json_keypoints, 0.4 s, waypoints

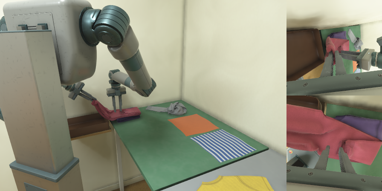R 559 47 866, 0 0 -100, 70 -71 0, 31. L 501 200 947, 53 -55 -64, 45 -46 77, 7. Base. Camera -560 -602 1414, 88 35 -33, 36 -93 -3
{"right": {"points": [558.9, 47.3, 985.5, 541.7, 65.5, 865.4, 577.1, 29.3, 865.6]}, "left": {"points": [437.7, 266.4, 1024.4, 507.5, 193.7, 957.8, 495.4, 206.3, 936.9]}, "base": [0.0, 0.0, 0.000]}

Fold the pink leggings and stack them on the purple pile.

{"right": {"points": [557.6, 45.2, 1007.8, 540.3, 63.3, 887.7, 575.7, 27.1, 887.9]}, "left": {"points": [438.5, 265.5, 1026.2, 508.0, 193.1, 959.0, 495.4, 206.0, 937.8]}, "base": [0.1, -0.2, 0.001]}
